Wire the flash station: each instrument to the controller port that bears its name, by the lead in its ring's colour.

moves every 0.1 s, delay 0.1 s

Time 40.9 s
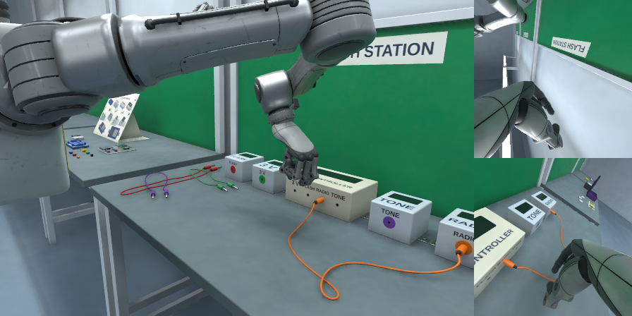C515 R536566442491598519561521424009t517533622i518569624m506547580r489543571e532482372 L479452531548429552422491562009t517467623i518431624m507453580r489457572e352471541

L503523495519499510500e500489496
L502517497514499508500e500492497
L501510498509499505500e501496499
L500504499e501498500
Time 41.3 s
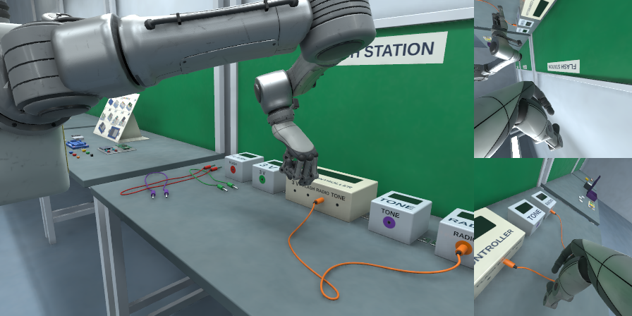C515 R536565442491598520561521424009t517533622i518569624m506547580r489543571e532482372 L482462527559425530424463554009t517467623i518431624m507453580r489457572e351466539

hold
hold
hold
hold
L501501496502500501500
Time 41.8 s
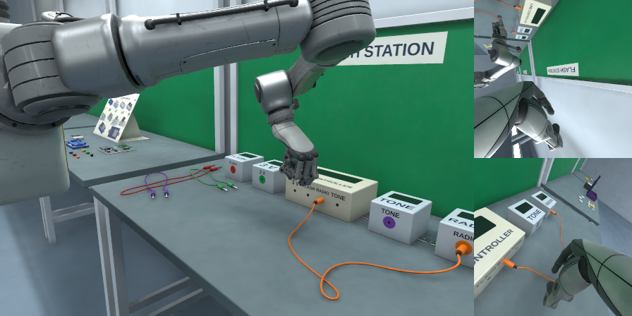C515 R536565442491598520561521424009t517533622i518569624m506547580r489543571e532482372 L482463527560425528425459552009t517467623i518431624m507453580r489457572e350466539

L504506493507500503500
L508513489513499506500e508505503
L511521484519499508500e511508504
L514529479525500510500e514510505
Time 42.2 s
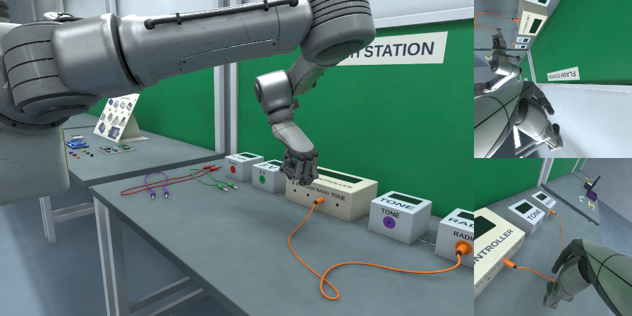C515 R536565442491598520561521424009t517533622i518569624m506547580r489543571e532482372 L485467524564426519427449545009t517467623i518431624m507453580r489457572e352466539

L516535475532500511500e517511505
L517542472538501512500e520513505
L517550470543503512500e521516506
L515556470547505512500e522519506
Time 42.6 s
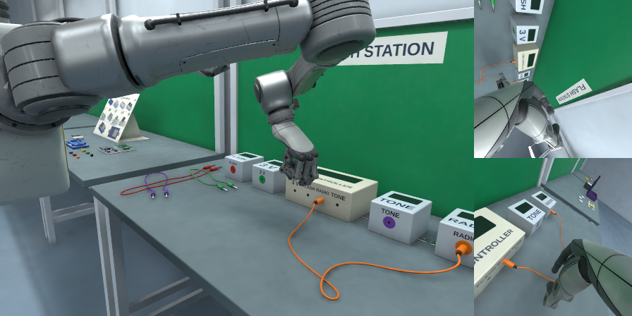C515 R536566442491598520561521424009t517533622i518569624m506547580r489543571e532482372 L492484512576437484438423514009t517467623i518431624m507453580r489457572e358471541

L512562471551508512500e522522506
L509566473554510512500e524524505
L506569478555512512500e525526504
L502571482555515512500e524526503
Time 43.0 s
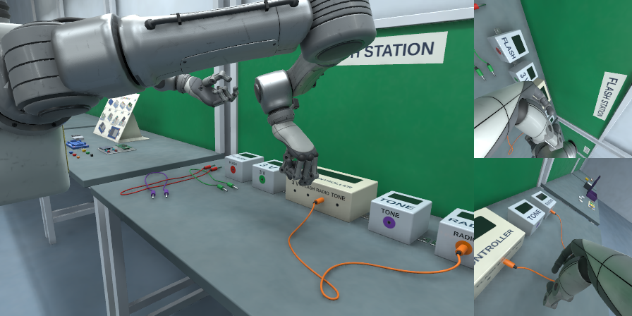C515 R536565442491598520561521424009t517533622i518569624m506547580r489543571e532482372 L498513500578479441450423460009t517467623i518431624m507453580r489457572e366481544

L498570488555518512500e522527502
L495568496554519512500e521531501
L493564503551519513500e520532500
L491558509547519514500e518532499
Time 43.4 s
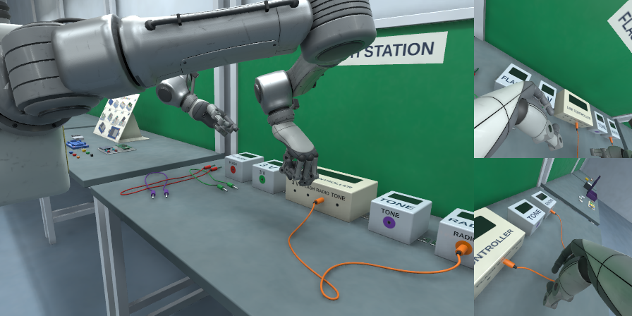C515 R536566442491598520561521424009t517533622i518569624m506547580r489543571e532482372 L496545497558545432444461426009t517467623i518431624m507453580r489457572e374492545

Re500502502 L489552513543519514500e515532498
L487545516539518514500e513531497
L486537518534516514500e511530496
L487530517529514514500e510526496
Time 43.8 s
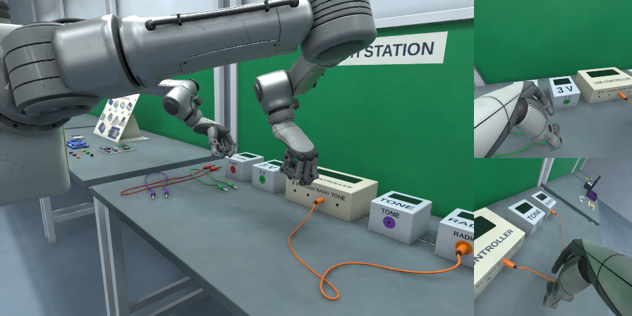C515 R536565442491598520561521424009t517533622i518569624m506547580r489543571e532482372 L491568504529587461429493430009t517467623i518431624m507453580r489457572e380505545

L488524516525512513500e509522496
L489518514520510512500e508519496
L490513511515507510500e505515497
L493508507510505506500e504512497
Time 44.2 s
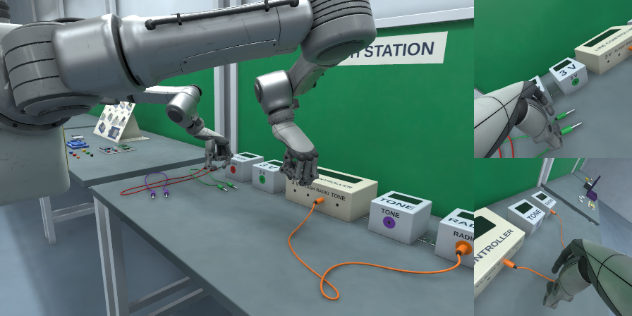C515 R536566442491598520561521424009t517533622i518569624m506547580r489543571e532482372 L485578512508599489419500442009t517467623i518431624m507453580r489457572e383515543

L496504503506503503500
hold
hold
L499500499
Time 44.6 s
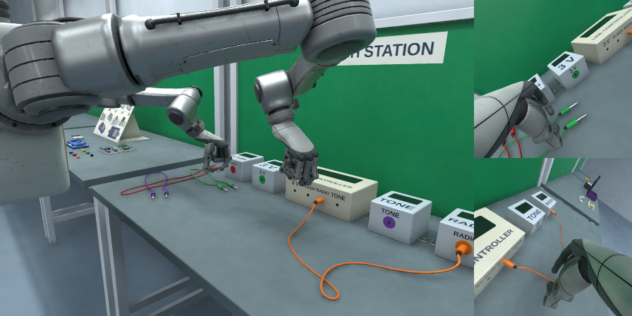C515 R536565442491598520561521424009t517533622i518569624m506547580r489543571e532482372 L483580514503600496417500445009t517467623i518431624m507453580r489457572e383518543

L500507497
L501515494
L501521493499501500500
L501524494
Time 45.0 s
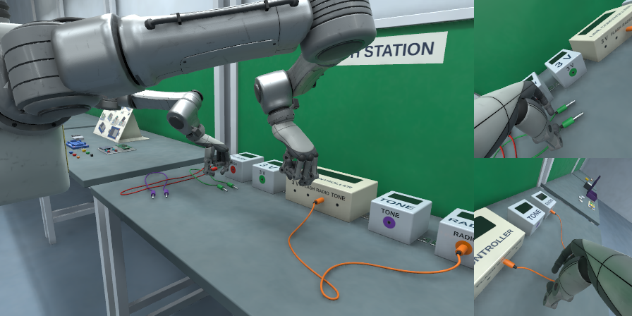C515 R536565442491598520561521424009t517533622i518569624m506547580r489543571e532482372 L484584512503600496416500445009t517467623i518431624m507453580r489457572e384519542

L501523496
L500518498
L499512499
L499507499
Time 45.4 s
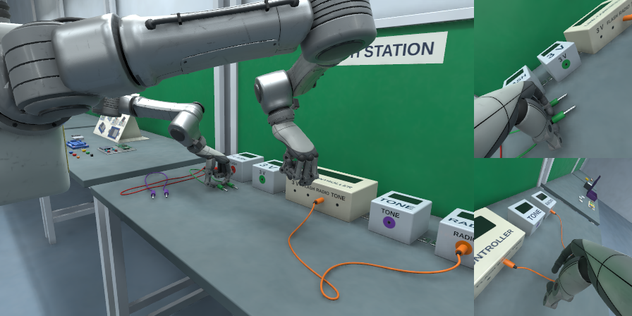C515 R536566442491598520561521424009t517533622i518569624m506547580r489543571e532482372 L484593511503600495416500446009t517467623i518431624m507453580r489457572e385525541

L499504499
hold
hold
Lt500498500i500501501
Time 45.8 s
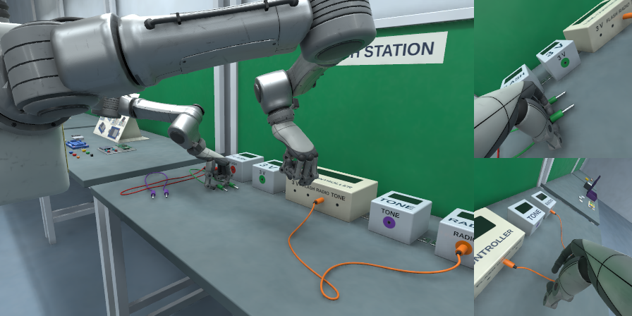C515 R536565442491598520561521424009t517533622i518569624m506547580r489543571e532482372 L484595511503600495416500446009t517467622i518432623m507453580r489457572e385526540

Lt501495500i500504501
hold
Lt501495500i501505501
Lt501495500i501505500m500499500
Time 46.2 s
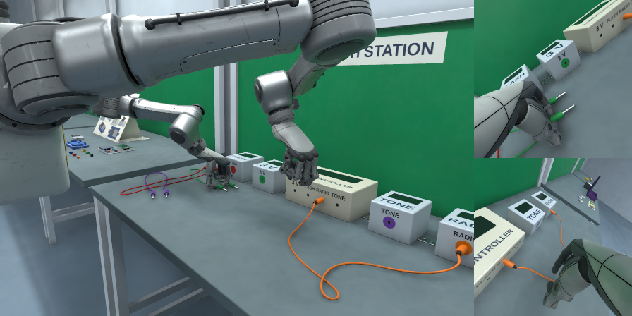C515 R536566442491598520561521424009t517533622i518569624m506547580r489543571e532482372 L485594511503600495416500446003t517463623i518434623m507454580r489457572e385526540

Lt501495498i501504498r500500499
Lt502480491i503518490m500500498r500500497
Lt504468482i506529479m500500496
Lt505463478i508533475r500500497
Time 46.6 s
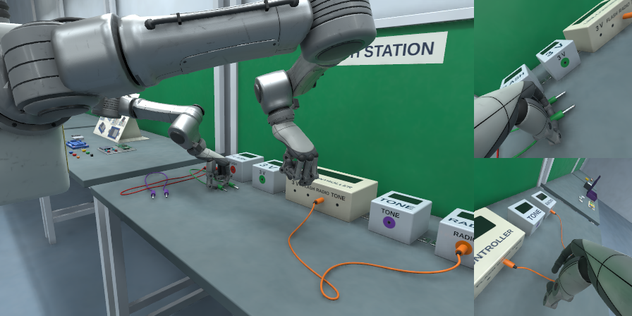C515 R536566442491598520561521424009t517533622i518569624m506547580r489543571e532482372 L484595511503600495416500446000t518460622i519437622m507453579r489457570e385526540

L499496500t505464479i508532476m500500497r500500497
L499490499500500501500t505465480m500500497r500500497
L499481499499498502500t505466480m500500497r500500497
L500474498498495504500t504466480m500500497r500499497
